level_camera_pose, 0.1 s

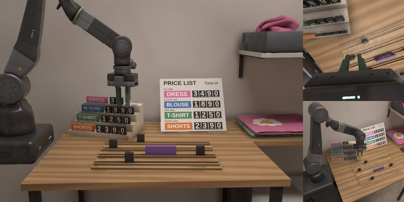R -112 252 1155, 0 100 1, 95 0 -32, 24. Base. Camera 1225, 0 20 98, 100 1 0
R472563539500600501595500468024 B500500500

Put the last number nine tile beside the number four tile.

R474566528500600500582500443024
